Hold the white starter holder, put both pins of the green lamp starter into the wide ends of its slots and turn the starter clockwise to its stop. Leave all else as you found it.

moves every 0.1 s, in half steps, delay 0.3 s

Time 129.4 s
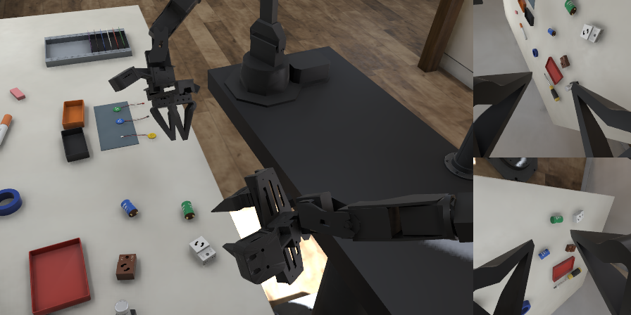C542 R473640416515581444558447438050 L496624353424552540528581449054

R502518452493446538500 L469526523452552532500
R505528438493428550500 L470548531434572542500
R510538426491414558500 L474574535421588548500
R514544424489408559500 L481590535418596550500
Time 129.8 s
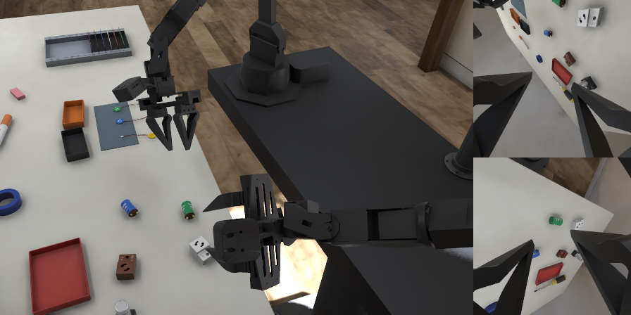C542 R474643412515583446576455453050 L493628355426551544508571430054

R515540429491416553500 L489594529423594545500
R515534437491426546500 L498590522435586537500
R513522449492444535500 L502574513450568528500
R508514460493460526500 L503554507464552520500
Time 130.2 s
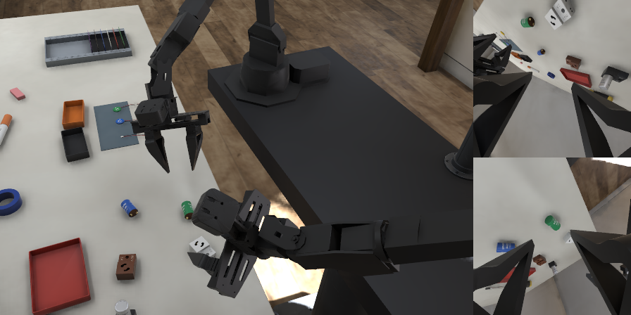C542 R476651401515586450599484502050 L490643360439556555451527417054

R502504473495476516500 L501530503480532514500
hold
hold
hold
